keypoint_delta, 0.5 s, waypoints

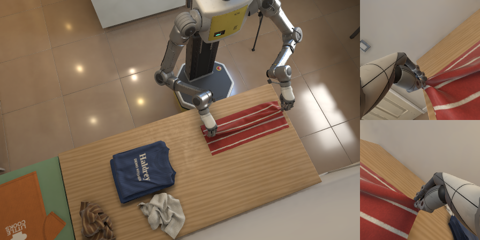R 202 1551 459, 12 93 -35, 39 -36 -84, 0, tips 17 40 135, 25 54 135, 6 56 136, -11 51 132. L 660 1552 624, 12 93 -34, -23 36 91, 0, tips 17 -42 135, 28 -53 135, 6 -56 136, -11 -51 131. Base. Camera 2459, 0 94 33, 100 0 0

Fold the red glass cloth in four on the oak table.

R509531477502496491502494491t503524490i496487494m500492496 L508530478503496489503494489t503477491i494513494m500507497r500500500 B500500500
